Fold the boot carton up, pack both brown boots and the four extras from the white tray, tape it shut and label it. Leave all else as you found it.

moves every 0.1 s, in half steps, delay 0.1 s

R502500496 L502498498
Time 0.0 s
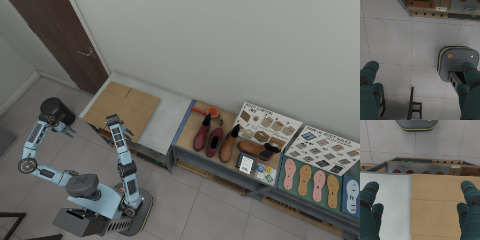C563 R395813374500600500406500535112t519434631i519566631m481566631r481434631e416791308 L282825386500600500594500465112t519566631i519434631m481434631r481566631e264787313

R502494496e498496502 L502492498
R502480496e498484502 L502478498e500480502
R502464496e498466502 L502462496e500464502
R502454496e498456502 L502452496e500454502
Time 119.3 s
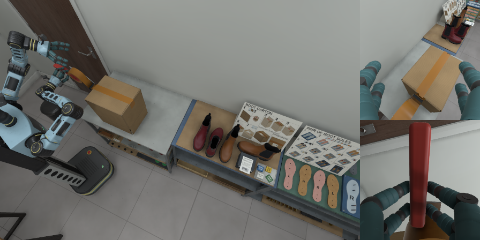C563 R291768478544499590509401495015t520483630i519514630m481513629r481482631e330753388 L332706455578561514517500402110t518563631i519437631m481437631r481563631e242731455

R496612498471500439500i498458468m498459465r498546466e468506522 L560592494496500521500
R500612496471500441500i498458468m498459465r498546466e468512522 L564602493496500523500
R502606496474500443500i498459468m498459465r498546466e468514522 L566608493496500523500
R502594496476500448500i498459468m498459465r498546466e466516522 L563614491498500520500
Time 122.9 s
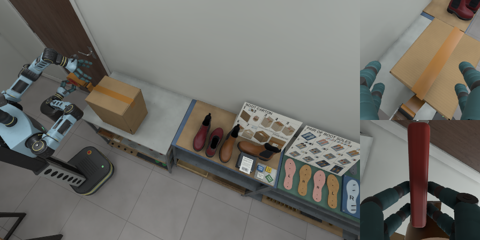C563 R283799482544499590457412520015t520483630i519514630m481514630r481483631e320774396 L346737455566575511517500401110t518563631i519437631m481437631r481563631e250744456

R496376496513498527500e523460489 L403362511506498477500
R498372496515500529500e519460490 L400370509505500475500
R500378496515500527500e511464493 L408382506505500475500
R500396496513500523500e506472495 L422402504504500479500
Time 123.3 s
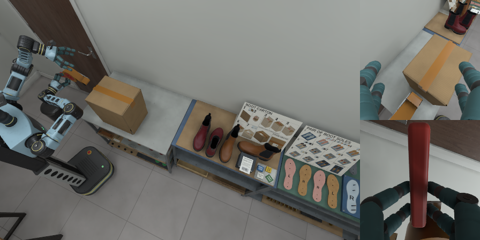C563 R282776482544500590475404512015t520483630i519514630m481514630r481483631e323765394 L328711458576563513517500402110t518563631i519437631m481437631r481563631e238734461

R500422496510500517500e506480495 L442426504502500486500
R502448496507500511500 L464452502501500490500
L482474498
L494490497
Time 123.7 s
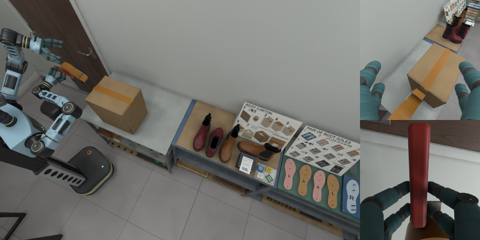C563 R282766482543500590484402507015t520483630i519514630m481514630r481483631e324763394 L320701459581557514517500402110t518563631i519437631m481437631r481563631e233732462

hold
hold
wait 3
L501500492
hold
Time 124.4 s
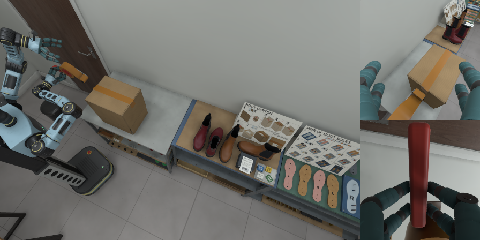C563 R282765482544499590484402507015t520483630i519514630m481514630r481483631e324763394 L320700459581557514517500402110t518563631i519437631m481437631r481563631e233732462

R500496496
L499498494
hold
hold
R509496487495500494500 L496502498504504498500t500496500i500505500m500505500r500495500
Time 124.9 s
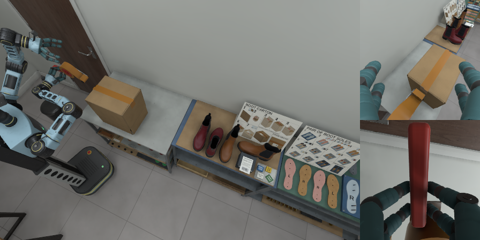C563 R282765482544499590484402507015t520483630i519514630m481514630r481483631e324763394 L320700459581557514517500402110t518563631i519437631m481437631r481563631e233732462

R520496476491498493500t499530484m500459467r500545465 L490508505508508495500
R540492457483498490500 L479518514513514491500i500502500m500502500r500498500
R556490442476496486500e567478452 L470526523516520484500t500494501i500510502m500510502r500489502
R574488424470496483500e583468433 L461534530522526480500t500499500i500501500m500501500r500499500
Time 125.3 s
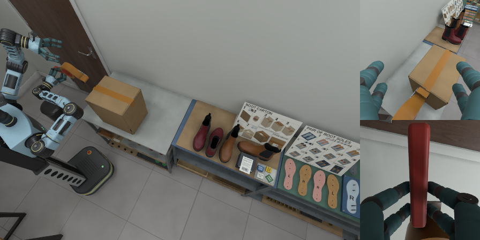C563 R286765478543504590481403513015t519483630i519514630m481514630r481483631e331761389 L318702461584553512512504401102t518559631i519441631m481441631r481559631e230737467

R587486410464496480500e591470416 L454540537526530477500t500493501i500512502m500512502r500488502
R594486403461496478500e590470402 L450544540530532477500t500502499i500497499m500497499r500504499
R596484401459496478500e583472392 L448544540529534475500
R596484401459496478500e574470383 L448544542529534475500
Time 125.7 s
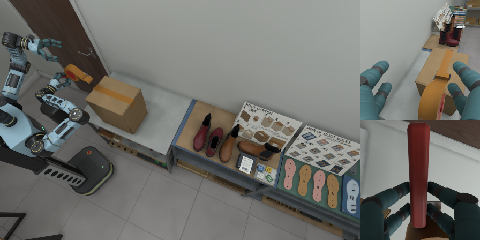C563 R301764463540518590470410531015t519483630i519514630m481514630r481483631e346756374 L310709467592539504497519402093t518555632i519447632m481447632r481553632e218753477

R596484401459496478500e563476378 L448544544529536475500
R596486401459496478500e555484373 L450544544529536475500
R596486401461496478500e542488371 L450544544529534475500
R596484401461496478500e532494370 L450544544529534475500
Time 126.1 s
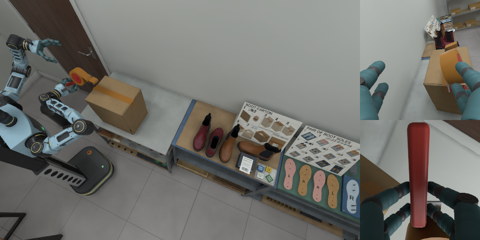C563 R317762447540534585459424550015t519483630i519514630m481514630r481483631e357753352 L302716475596525490481537409100t518558631i519442631m481442631r481558631e207769481

R596484401461496478500e520496371 L451544546529534475500
R596484401459496478500e511502376 L451544546529536475500
R596484401459496478500e501506383 L451544546529536475500
R594486403459496478500e494510392 L451544546529534473500
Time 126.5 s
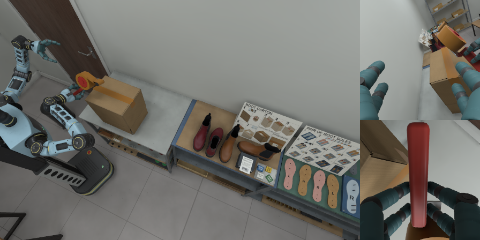C563 R334760430543548577449442564015t519483630i519514630m481514630r481483631e359753330 L294724482596514474471556422100t518558631i519442631m481442631r481558631e201781480

R594486403461496478500e487512401 L451544546529534473500
R594486403459496478500 L451544546529534473500
R596484403459496478500i500459470m500458468r500546464 L451544546529536475500
R596484403461496478500 L451544546529536475500
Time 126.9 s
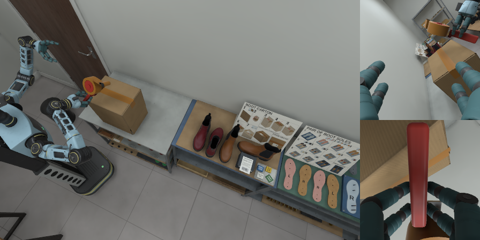C563 R350759414547559566441466573015t519483630i519514630m481514630r481483631e357756313 L285731490590505457467573440100t518558631i519442631m481442631r481558631e203788478

R594486403461496478500 L453542545529536475500
R585488410464496480500 L456538541526532477500
R574488422468498481500 L461532534524528479500
R556490440476498484500 L469524526518522484500
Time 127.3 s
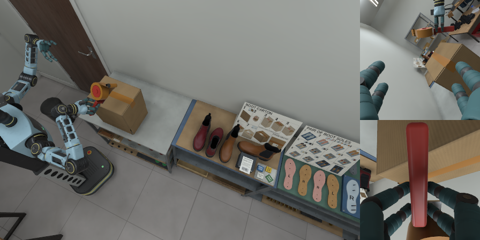C563 R366757398552567553436490576015t519483630i519514630m481514630r481484631e354759304 L277738498580501440469586460100t518558631i519442631m481442631r481558631e207787478

R538490458485500490500 L478518517513516489500
R520494476491500493500 L487510507
hold
hold
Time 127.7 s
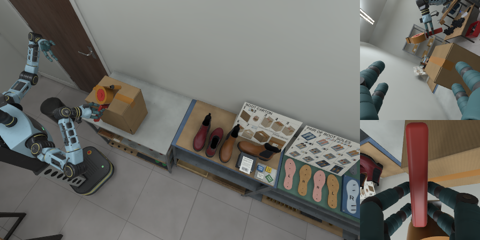C563 R373757391555569547435501576015t519483630i519514630m481515630r481484631e353760302 L274742501575500434472591468100t518558631i519442631m481442631r481558631e209785479

Rm500457466r500545464
R498496498504500500500
hold
hold
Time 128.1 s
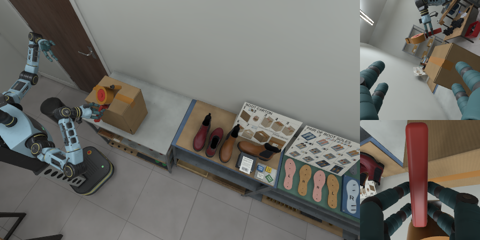C563 R373757391555569547435501576015t519483630i519514630m481515630r481484630e353760302 L274742501575500434472591469100t518558631i519442631m481442631r481558631e209785479

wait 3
L496498498
R497498494 L494498501
hold
hold
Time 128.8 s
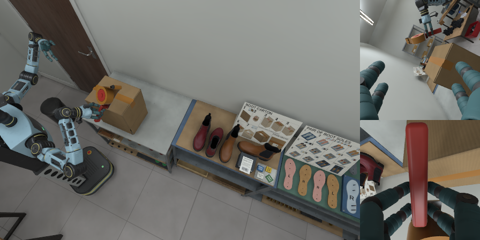C563 R374757391555569547435500576015t519483630i519514630m481515630r481484630e353760301 L274741501575500434472591469100t518558631i519442631m481442631r481558631e209784479

hold
hold
B500498501
B501492503
B503483508
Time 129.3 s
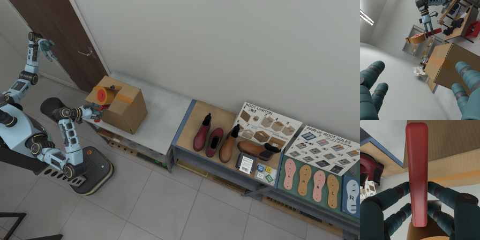C563 R374757391555569547435500576015t519483630i519514630m481515630r481484630e354760301 L273742501575500434472591468100t518558631i519442631m481442631r481558631e209784478

B505473512
B506464516
B507456519
B509449523
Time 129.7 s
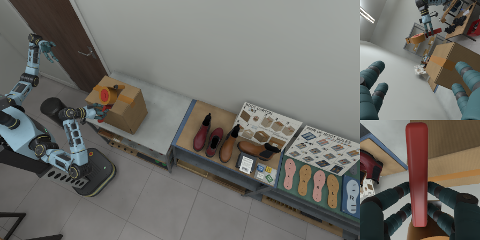C563 R383757389553569549432501573015t519483630i519514630m481515630r481484630e369760298 L278742496577500437473591467100t518558631i519442631m481442631r481558631e217784469

B510443526
B511439528
B512436529
B512435529
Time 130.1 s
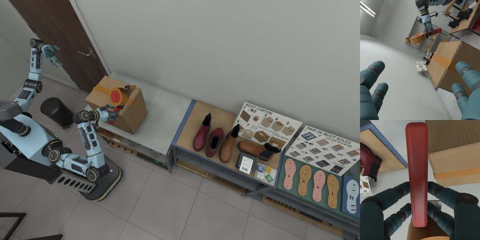C563 R402757388549569553426500568015t519483630i519514630m481515630r481484630e396760296 L289742486582500443476591465100t518558631i519442631m481442631r481558631e230784454

B512435529
B512436528
B511439527
B510444526
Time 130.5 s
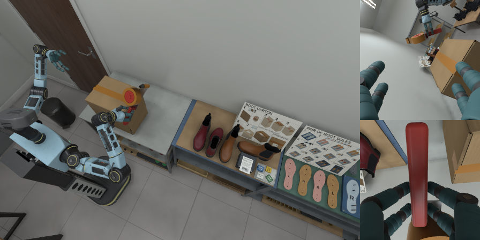C563 R424757387544569557421500561015t519483630i519514630m481515630r481484630e424760296 L303741475587501450478591463100t518558631i519442631m481442631r481558631e246784439

B509449523
B508456520
B506464516
B504473512
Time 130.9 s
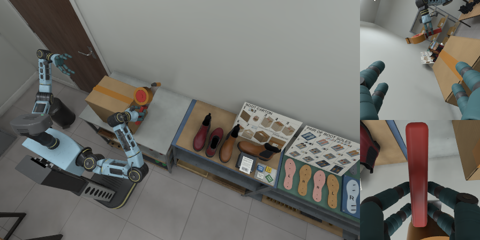C563 R440757388540569560417500556015t519483630i519514630m481515630r481484630e444760297 L314741468590501456481591462100t518558631i519442631m481442631r481558631e258784429

B503482508
B502492504
hold
hold
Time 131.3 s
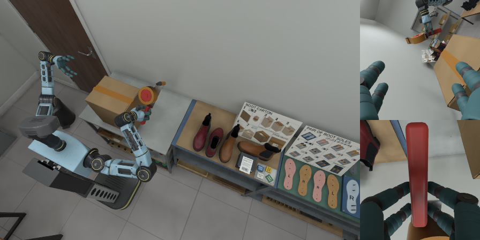C563 R445757389539569561416500554015t519483630i519514630m481515630r481484631e450760298 L317741467591501458482591462100t518558631i519442631m481442631r481558631e261784427

hold
hold
hold
hold
